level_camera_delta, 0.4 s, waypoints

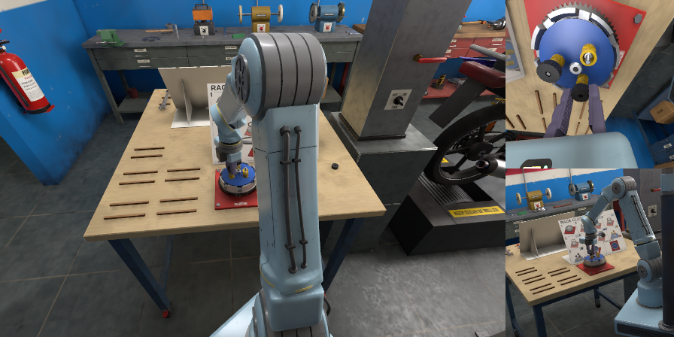R -63 501 552, 0 100 1, 52 1 -86, 24. Head -40 42. Camera 610, 0 67 74, 100 0 0

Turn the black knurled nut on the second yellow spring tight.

R489500499500600501491 E501500
